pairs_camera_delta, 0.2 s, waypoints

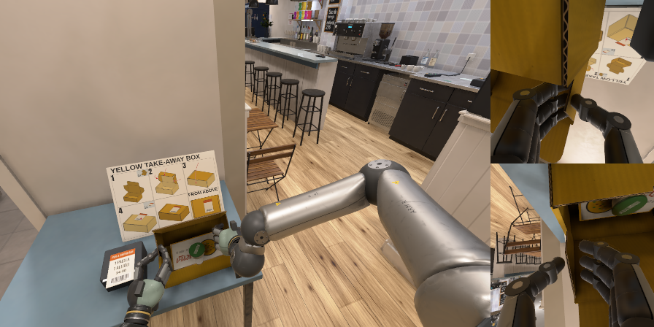R -56 226 702, -26 5 96, -95 14 -27, 19, tips 0 -19 145, 23 18 147, 0 18 147, -23 18 147. L -270 279 657, -1 -65 76, -100 -2 -2, 0, tips 0 6 141, 23 -9 145, 0 -9 145, -23 -9 145. Base. Camera 734, 0 -83 -56

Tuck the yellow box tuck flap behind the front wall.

R: position x=+9 y=-2 z=-27 rotation rx=-0.1 ry=-0.7 rz=-1.7 grip=+7 thumb thumb_x=+0 thumb_y=-4 thumb_z=+0 index index_x=+0 index_y=+3 index_z=+0 middle middle_x=+0 middle_y=+4 middle_z=+0 ring ring_x=+0 ring_y=+3 ring_z=+0 | L: position x=+1 y=+0 z=+1 rotation rx=+0.0 ry=+0.1 rz=+0.1 thumb thumb_x=+0 thumb_y=-12 thumb_z=-6 index index_x=+0 index_y=+9 index_z=-4 middle middle_x=+0 middle_y=+10 middle_z=-5 ring ring_x=+0 ring_y=+9 ring_z=-4 | base forward=+0 left=+0 turn_left=+0.0
